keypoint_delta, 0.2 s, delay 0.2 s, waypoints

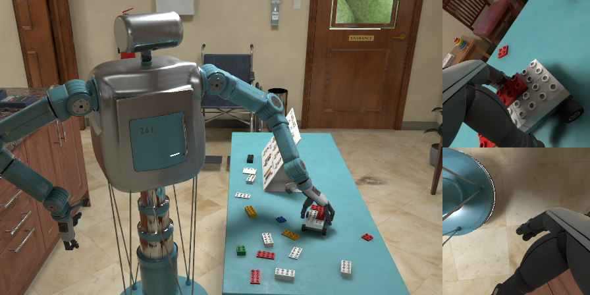R -546 941 1375, 3 55 83, -9 83 -55, 96, tips 15 -12 123, 21 106 124, 4 106 125. L 370 954 1471, -3 100 4, -93 -4 36, 89, tips 15 3 124, 21 -105 125, 4 -96 125. Base. Camera 1707, 0 40 92, 100 0 0

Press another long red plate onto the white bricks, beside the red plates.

R500499500500501501500501501t500500500i500500500m500500500 L500498500504500498496500502t500500500i500504501m500499500 B499500500
